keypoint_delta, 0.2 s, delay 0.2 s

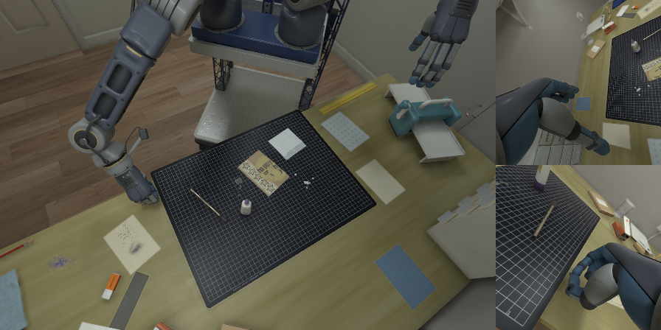R -222 642 256, 18 98 10, 49 0 -87, 0, tips 15 31 89, 16 43 91, 5 36 60, -8 34 53. L 336 311 403, 0 100 0, 26 0 97, 81, tips 13 10 103, 18 -89 104, 3 -89 105, -11 -90 102. Camera 666, 4 88 48, 100 -5 0

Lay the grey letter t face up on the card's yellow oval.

R528495508499499503503499495t500500500i500500501m500500500r500500500 L500500500
